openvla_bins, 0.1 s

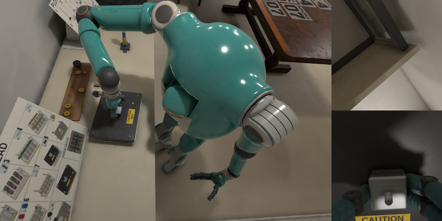R -228 0 782, -13 48 87, 7 -87 49, 34, tips 0 -24 145, 12 27 147, -12 27 146. L 185 401 879, -90 20 -40, 44 36 -82, 126, tips 0 75 145, 12 -74 147, -12 -74 147. Base. Camera 1544, 12 -49 -86

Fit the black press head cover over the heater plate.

128 130 130 128 128 128 38 128 128 128 128 128 128 128 128 128 128 128 128 128 128 128 255 128 128 128 128 128 128 128 128 128 128 128 128
